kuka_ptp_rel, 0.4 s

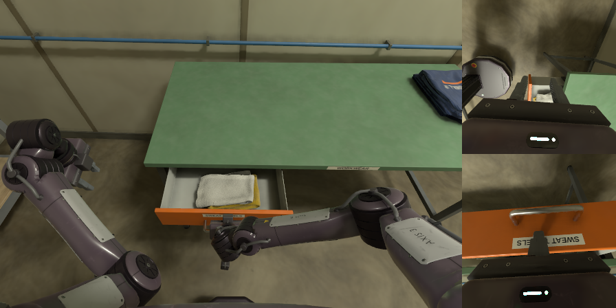R joints 50 14 -114 82 -11 -64 123, 435 9 741, 63 -1 -78, 0 100 0, 0. L joints 21 -10 44 106 -40 -115 -95, 466 393 975, 14 0 -99, 99 -1 14, 45. Torso joints 813. Base. Head 0 52. Camera 128 0 1517, 61 0 -79, 0 -100 0

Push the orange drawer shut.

R: PTP_REL {A1 0.89, A2 -2.15, A3 1.27, A4 -7.20, A5 1.22, A6 4.76, A7 -2.28}
R: GRIP(0.3)
SET_base({forward 0.3, left 0.1, turn_left 0.01})
